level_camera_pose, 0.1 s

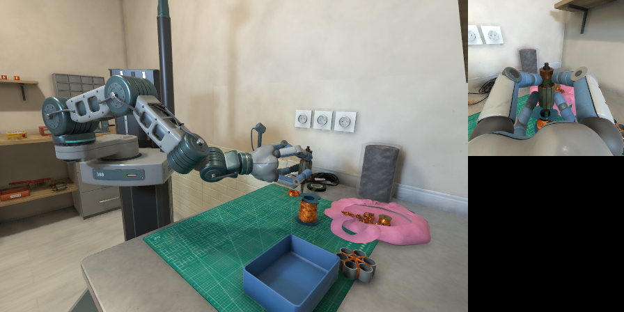R 199 165 629, 97 2 24, 15 71 -69, 37, tips 0 -22 154, 26 0 156, 0 33 156, -31 0 156. Camera 356, 0 23 97, 100 -2 0
R550541407597502524515571431037t500500500i500500500m500500500r500500500

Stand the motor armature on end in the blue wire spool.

R551542408597500524517571432022t500521489i458502469m501457474r542502473
